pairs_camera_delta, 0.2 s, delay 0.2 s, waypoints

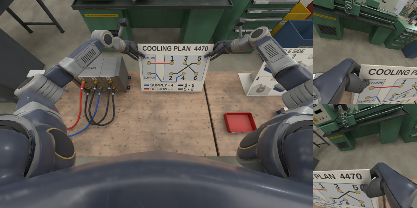R 289 -284 679, -75 38 54, 16 -69 71, 0, tips 15 40 124, 18 52 125, 4 52 125, -13 53 122, -28 49 109. L -78 -284 680, 75 38 54, 15 69 -70, 0, tips 15 -40 124, 20 -53 125, 4 -53 125, -13 -53 123, -28 -50 109. Base. Head 0 66. Camera 1580, 0 -41 -91

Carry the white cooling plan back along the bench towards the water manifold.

R: position x=+1 y=-4 z=-12 rotation rx=+0.1 ry=+0.4 rz=+0.2 thumb thumb_x=+4 thumb_y=+27 thumb_z=-13 index index_x=+2 index_y=-17 index_z=-7 middle middle_x=+0 middle_y=-7 middle_z=-4 ring ring_x=+1 ring_y=-4 ring_z=-2 little little_x=+0 little_y=+0 little_z=+0 | L: position x=+0 y=-4 z=-12 rotation rx=-0.2 ry=-0.2 rz=-0.6 grip=+1 thumb thumb_x=+4 thumb_y=-28 thumb_z=-14 index index_x=+0 index_y=+16 index_z=-7 middle middle_x=+1 middle_y=+8 middle_z=-4 ring ring_x=+1 ring_y=+7 ring_z=-3 little little_x=+0 little_y=+0 little_z=+0 | base forward=+0 left=+0 turn_left=+0.0 | head pan=+0.0 tilt=-0.1
